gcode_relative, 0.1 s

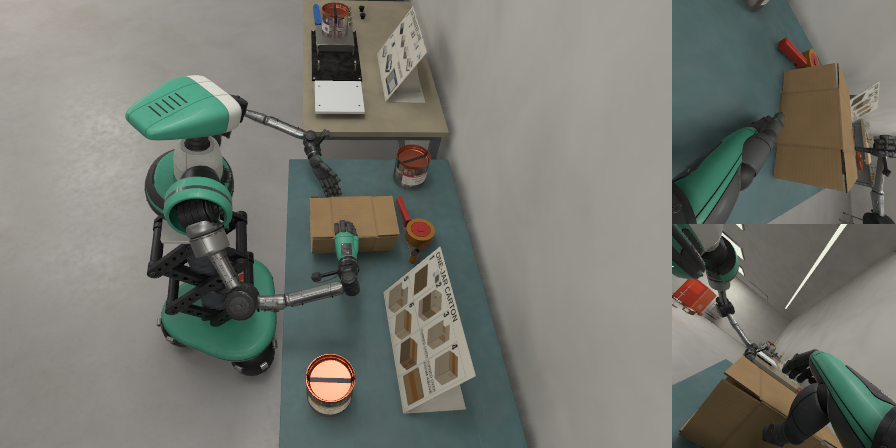R 474 -207 949, 5 73 -68, 3 68 73, 77, tips 15 1 124, 21 93 125, 4 92 126, -13 93 122, -28 94 107. L 450 147 855, -36 -93 1, -73 28 62, 30, tips 55 -104 74, 27 -144 97, 4 -154 102, -18 -145 98, -38 -121 87. Base. Camera 280 -1173 2209, 12 63 -77, 99 -14 4

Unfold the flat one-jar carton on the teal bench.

T1 G91 G1 X0.0 Y0.0 Z0.0 A0.0 B0.0 C0.0 S78.4
T2 G91 G1 X18.4 Y-7.6 Z0.8 A1.0 B4.4 C2.9 S30.1
